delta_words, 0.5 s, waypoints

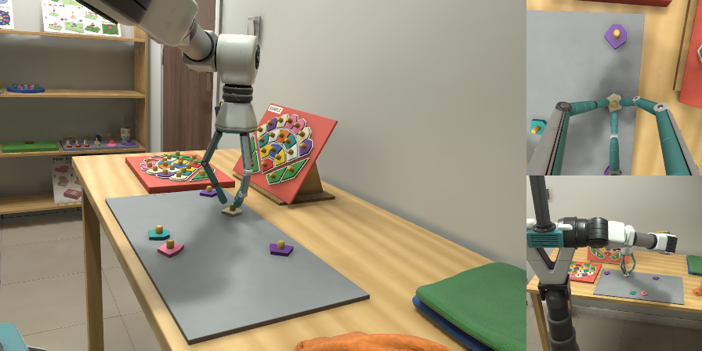R -44 304 909, 0 100 0, 100 0 0, 23, tips 0 -18 200, 15 9 200, -15 9 200. Base. Camera 1125, 2 26 96, 100 -6 0

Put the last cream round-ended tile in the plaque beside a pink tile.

R down 13 tipaway 0t500500500i500500500m500500500 B500500500
